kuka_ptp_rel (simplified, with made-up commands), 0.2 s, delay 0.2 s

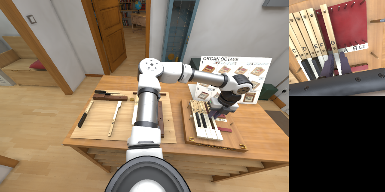R joints -7 105 96 102 76 82 -89, 603 -350 967, 0 0 -100, -8 -100 0, 17. Torso joints 665. Base. Camera 251 5 1459, 70 5 -71, 7 -100 0

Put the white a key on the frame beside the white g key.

PTP_REL {A1 -4.75, A2 1.41, A3 -2.19, A4 2.41, A5 -1.56, A6 0.96, A7 1.40}
GRIP(21.1)
